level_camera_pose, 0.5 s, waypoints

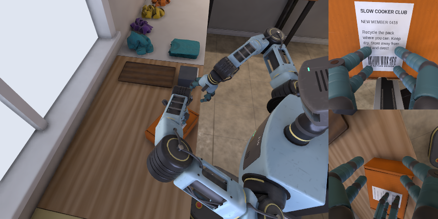R 166 682 578, -31 93 22, 73 38 -57, 60, tips 19 -38 131, 19 38 131, -19 38 131, -19 -38 131. L 60 752 440, 0 100 0, 61 0 80, 35, tips 19 25 132, 19 -26 131, -19 -26 131, -19 26 131. Base. Camera 846, -1 82 57, 100 1 0
R542671395469593522573538443060t500500500i500500500m500500500r500500500 L515688360500600500561500580035t500500500i500500500m500500500r500500500 B500500500

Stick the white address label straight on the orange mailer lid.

R541671395470593522573538443060m500501500 L515686359500600500561500580035
